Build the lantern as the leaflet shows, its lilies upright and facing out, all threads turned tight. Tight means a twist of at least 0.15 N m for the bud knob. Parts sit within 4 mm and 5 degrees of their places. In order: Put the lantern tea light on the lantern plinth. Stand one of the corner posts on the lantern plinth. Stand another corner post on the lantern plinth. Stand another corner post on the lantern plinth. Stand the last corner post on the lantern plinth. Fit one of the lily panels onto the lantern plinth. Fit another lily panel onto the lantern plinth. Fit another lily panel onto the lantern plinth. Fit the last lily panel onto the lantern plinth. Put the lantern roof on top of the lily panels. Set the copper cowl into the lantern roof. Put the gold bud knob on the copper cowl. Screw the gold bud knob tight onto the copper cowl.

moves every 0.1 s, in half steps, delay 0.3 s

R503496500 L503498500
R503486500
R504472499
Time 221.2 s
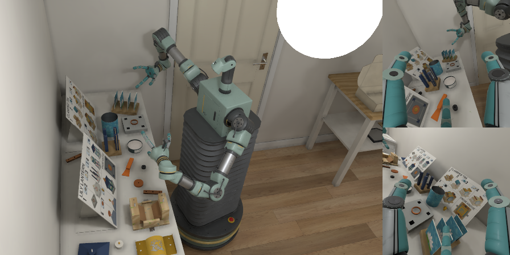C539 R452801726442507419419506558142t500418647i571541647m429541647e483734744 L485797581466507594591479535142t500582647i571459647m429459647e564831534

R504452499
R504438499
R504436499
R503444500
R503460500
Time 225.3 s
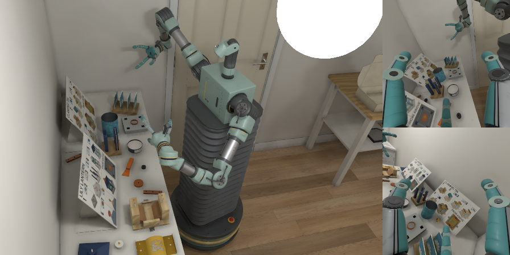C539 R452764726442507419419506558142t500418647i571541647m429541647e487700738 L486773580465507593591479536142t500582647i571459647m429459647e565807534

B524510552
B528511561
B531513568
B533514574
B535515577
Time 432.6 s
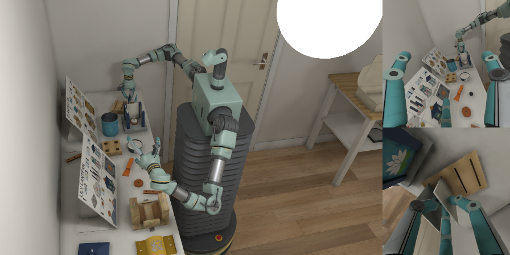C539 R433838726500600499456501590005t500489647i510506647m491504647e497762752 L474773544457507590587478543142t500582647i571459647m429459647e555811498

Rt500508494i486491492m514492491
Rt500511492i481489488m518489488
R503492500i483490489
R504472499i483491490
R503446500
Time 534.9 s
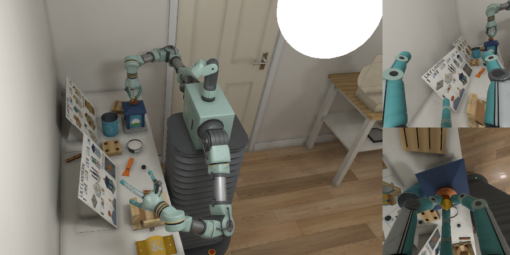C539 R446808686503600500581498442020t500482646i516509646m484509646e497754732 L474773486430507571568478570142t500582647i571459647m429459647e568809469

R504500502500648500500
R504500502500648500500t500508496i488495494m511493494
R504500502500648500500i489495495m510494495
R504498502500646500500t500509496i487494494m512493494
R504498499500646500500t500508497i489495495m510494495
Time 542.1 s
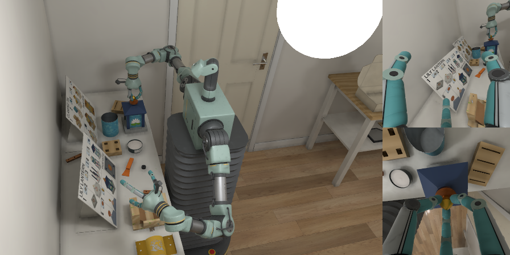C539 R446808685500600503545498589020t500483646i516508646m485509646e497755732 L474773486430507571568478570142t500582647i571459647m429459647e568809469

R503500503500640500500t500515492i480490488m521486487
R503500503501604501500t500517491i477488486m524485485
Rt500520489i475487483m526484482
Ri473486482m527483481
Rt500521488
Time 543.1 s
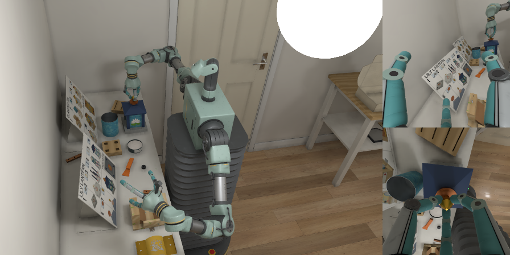C539 R445808686502600501599498488019t500483645i515508645m485509646e497755731 L474773486430507571568478570142t500582647i571459647m429459647e568809469

hold
hold
hold
hold
hold
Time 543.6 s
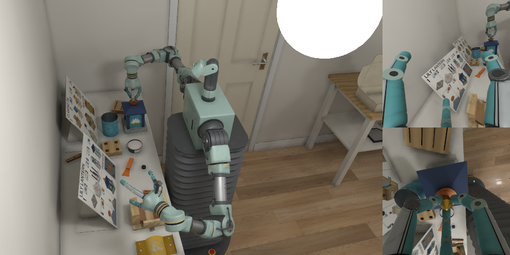C539 R445808686503600500591498458019t500483645i515508645m485509646e497755731 L474773486430507571568478570142t500582647i571459647m429459647e568809469

R503500503500540500500
R503500503499572501500
R503500503499572501500
R503500500500548500500
Ri472487481m526481481
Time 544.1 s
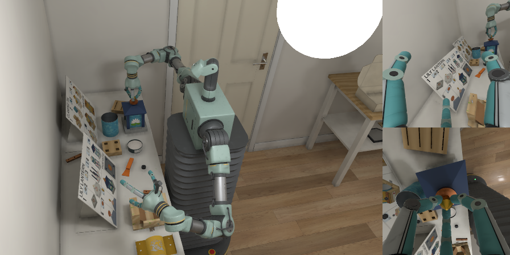C539 R445808686503600500588498452019t500483645i516508645m485509646e497755731 L474773486430507571568478570142t500582647i571459647m429459647e568809469

R503500500
hold
hold
R504500502500538500500
R504500502500570500500
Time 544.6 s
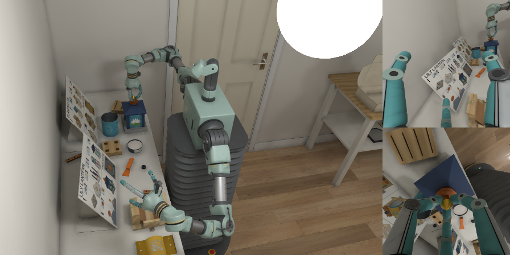C539 R446808686503600499568498427019t500483645i516508645m485510646e497755732 L474773486430507571568478570142t500582647i571459647m429459647e568809469

R504500502500572500500
Ri471489481m525480481
hold
hold
hold
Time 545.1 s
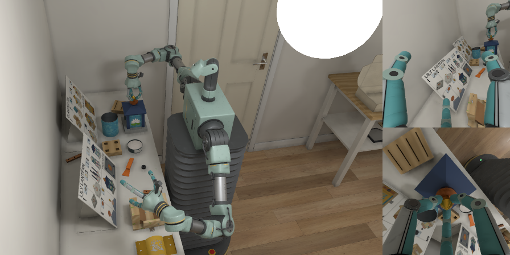C539 R446808686502600499548498412019t500483645i516508645m486510646e498754732 L474773486430507571568478570142t500582647i571459647m429459647e568809469

hold
R501500501500528500500i470490481m524479482
R503500500500552500500
R504500502500552500500
R504500502
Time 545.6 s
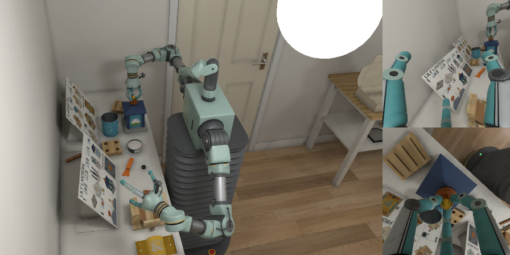C539 R446808686502600498539498408019t500483645i516508645m486510646e498754732 L474773486430507571568478570142t500582647i571459647m429459647e568809469

Rm523478482
hold
hold
Ri469492481m521477482
R503500500500504500500
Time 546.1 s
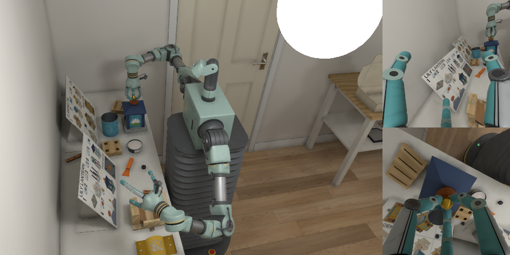C539 R446808686502600498517498401019t500483645i517507646m486511646e499753732 L474773486430507571568478570142t500582647i571459647m429459647e568809469

R503500500500516500500
R503500500500526500500
R503500500499526501500
Ri468493480m521476482
hold
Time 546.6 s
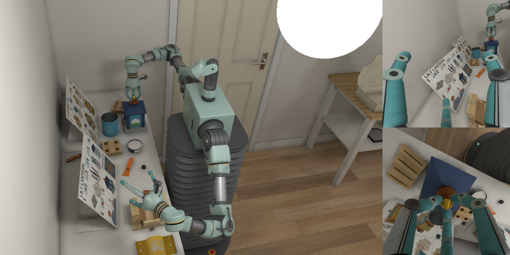C539 R446808686502600498514498401019t500483645i517507646m486510646e499753732 L474773486430507571568478570142t500582647i571459647m429459647e568809469

R503500500500504500500
hold
hold
Rm520475482
R503500500500504500500
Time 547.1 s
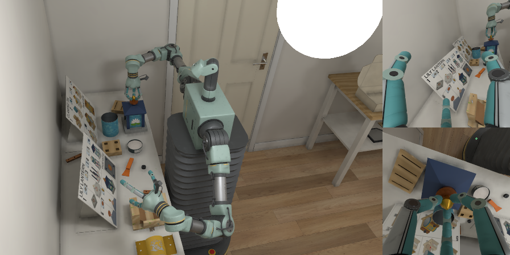C539 R446808686501600498504497400019t500483645i517507646m486510646e499752732 L474773486430507571568478570142t500582647i571459647m429459647e568809469

R503500500500512500500t501520489i467494480
R503500500500520500500
R503500500500518500500
hold
hold
hold
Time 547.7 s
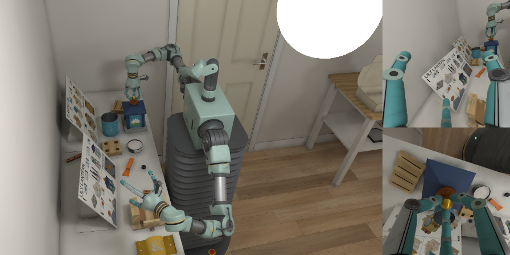C539 R446808686501600498500498400019t500483645i517507646m485508646e499752732 L474773486430507571568478570142t500582647i571459647m429459647e568809469

R503500500500504500500
hold
Rt501520488i466495479
Rt501516492i474493485m519486488
Rt500505498i490498497m506494497
Rt500499500i501500500m499500500
Rt500498500i501501500m498500500
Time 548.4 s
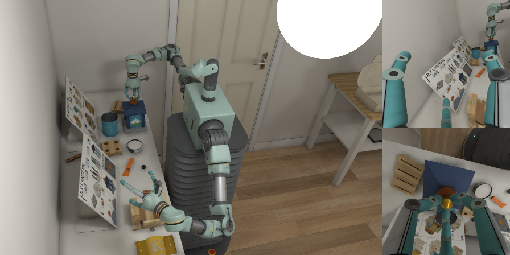C539 R446808686501600498496498400019t500483645i517508646m485508646e499752732 L474773486430507571568478570142t500582647i571459647m429459647e568809469

Rt500497500i502502500m497501500
R503498503t500496500i502503500m496501500
Ri502502500
Rm497501500
Rt500498500i501501500m498502500
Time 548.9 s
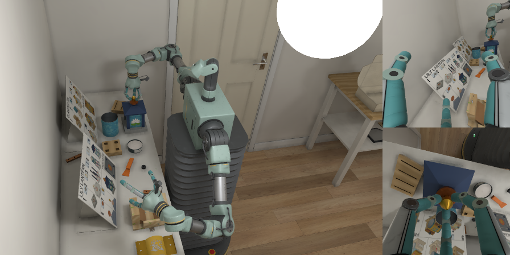C539 R446808686501600498494498400025t500480646i520509646m483510646e499752732 L474773486430507571568478570142t500582647i571459647m429459647e568809469

R503498500i501502500m498502500
hold
Rt500499500
Rt500499500
Rt500499501
R504494502
R504474504i500501500
R508448514503500503500t500495500i504503500m496503500
R520424544512500513500t500492500i506504500m493504500e546438511
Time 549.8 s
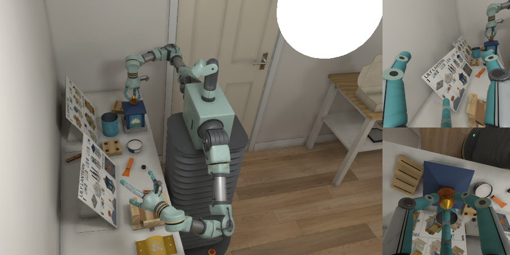C539 R446808686501600498494498400034t500475646i522512646m478512646e499752732 L474773486430507571568478570142t500582647i571459647m429459647e568809469

R538412577523500525500e593390514
R557414606533500535500e644364512
R572424622536500538500
R583436628530502526500
R590446630524502513500
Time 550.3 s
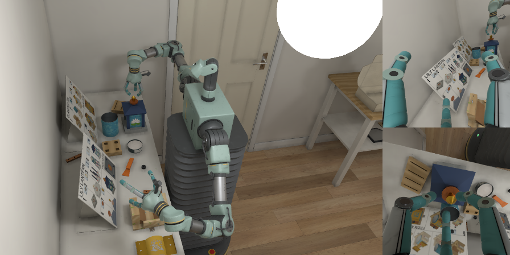C539 R447799691496600503495503400047t500468647i527515646m473516646e505744734 L474773486430507571568478570142t500582647i571459647m429459647e568809469

R589458617517502503500
R584472603513502499500
R567486577509502497500
R551498554
R532502531503500497500
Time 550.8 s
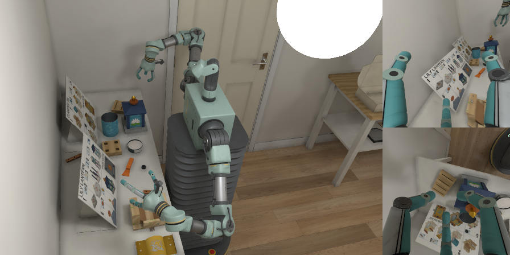C539 R461787716480595522492521402050t500467647i528516646m471516646e537723732 L475773486430507571568478570142t500582647i571459647m429459647e567809469

R519502517503500497500
hold
hold
hold
hold
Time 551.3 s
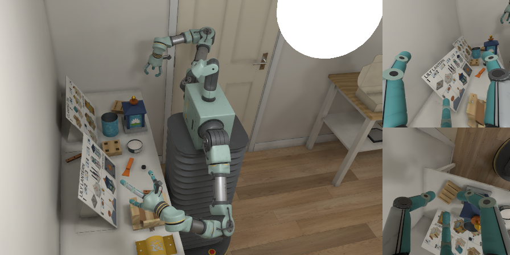C539 R471786726481595526492525403050t500467647i528516646m471516646e549720729 L474773486430507571568478570142t500582647i571459647m429459647e567809469

hold
hold
hold
hold
hold
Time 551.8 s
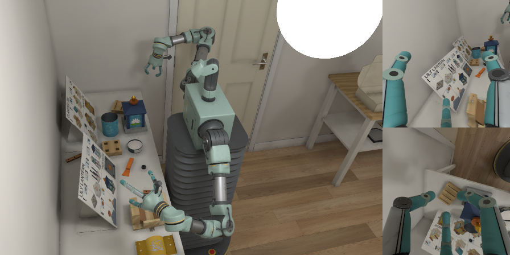C539 R471786727482595526492525404050t500467647i528516646m471516646e549719728 L474773486430507571568478570142t500582647i571459647m429459647e567809469

hold
hold
hold
